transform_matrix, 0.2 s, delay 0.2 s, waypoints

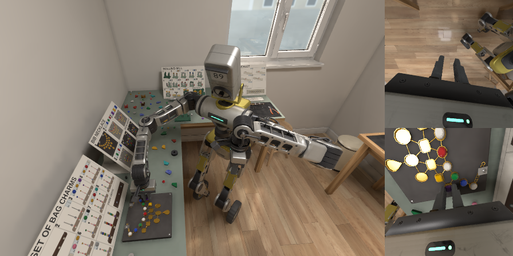R 554 -120 40, 0 0 -100, 68 -74 0, 15. L 340 214 317, 0 -1 -100, -87 -49 1, 24. Base. Camera 785 359 877, -61 -48 -63, -61 79 -1
right matrix: 0.736 0.677 0.004 0.554 0.677 -0.736 0.002 -0.120 0.004 0.001 -1.000 0.040; gripper: 0.015
left matrix: 0.489 -0.872 -0.003 0.340 -0.872 -0.489 -0.007 0.214 0.005 0.006 -1.000 0.317; gripper: 0.024
base: 0.000 0.000 0.000

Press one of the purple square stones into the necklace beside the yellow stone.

right matrix: 0.736 0.677 -0.004 0.553 0.677 -0.736 0.002 -0.119 -0.001 -0.004 -1.000 0.021; gripper: 0.000
left matrix: 0.500 -0.866 -0.003 0.340 -0.866 -0.500 -0.006 0.214 0.004 0.005 -1.000 0.317
